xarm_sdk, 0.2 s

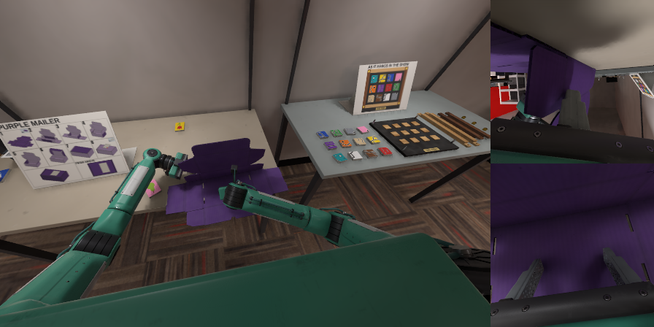R 534 -20 798, 64 3 -77, 5 -100 0, 89. L 619 117 842, -24 -91 -35, 92 -33 23, 0. Base. Camera 126 -13 1449, 64 -11 -76, -17 -99 0
right.set_servo_cartesian([534.0, -19.6, 798.1, 179.9, -39.6, 3.0])
right.set_gripper_position(691)
left.set_servo_cartesian([619.0, 117.4, 841.8, 146.6, 65.0, 39.4])
left.set_gripper_position(0)
base.move(0.0, 0.0, 0.0)

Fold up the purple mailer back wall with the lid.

right.set_servo_cartesian([534.3, -20.2, 779.5, 179.0, -38.0, 3.3])
right.set_gripper_position(695)
left.set_servo_cartesian([630.3, 123.0, 838.3, 157.0, 70.0, 55.0])
base.move(0.2, 0.0, 0.0)
